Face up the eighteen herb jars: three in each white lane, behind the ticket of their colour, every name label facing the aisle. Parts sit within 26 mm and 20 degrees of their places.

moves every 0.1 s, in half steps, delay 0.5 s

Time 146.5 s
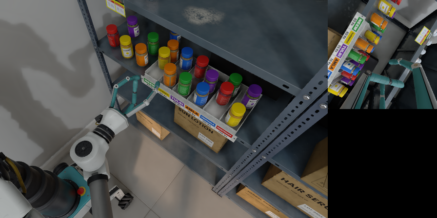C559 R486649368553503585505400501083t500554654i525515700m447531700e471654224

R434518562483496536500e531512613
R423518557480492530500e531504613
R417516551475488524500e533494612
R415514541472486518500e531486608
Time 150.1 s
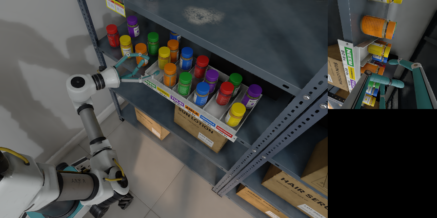C559 R489670408588524541532406486083t500554654i525515700m447531700e451678301

R520488502501520523500
R508492500
R501494499500502503500
hold
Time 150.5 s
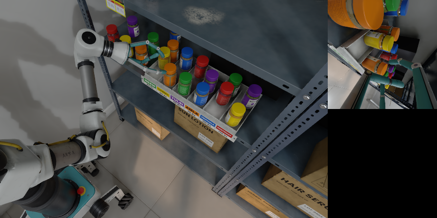C559 R499668409584554504553419476083t500554654i525515700m447531700e437669329

hold
R504516498
R511530497500500497500
R513536495
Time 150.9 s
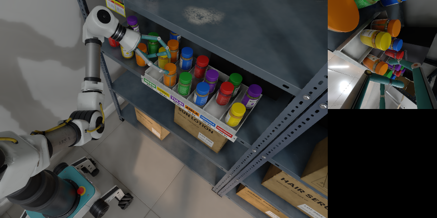C559 R502667409576565495561426470083t500554654i525515700m447531700e436664335

R510526498
R503512500
hold
R499500499
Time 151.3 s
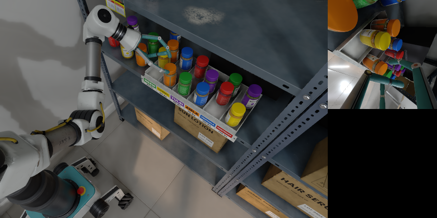C559 R503668409576565495561426470083t500554654i525515700m447531700e436665334

hold
hold
Ri494496500m510494500
Ri494497501m511494500
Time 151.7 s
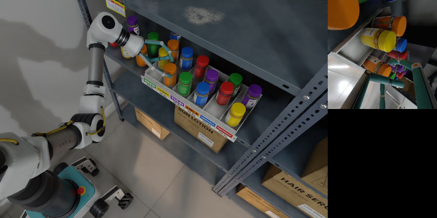C559 R505673408577564494560426470083t500554654i525515700m447531700e436666333

Ri494497501m511494500
Ri493496500m510494500
Ri493496499m509494500
Rm510494499
Ri491496498m511494499
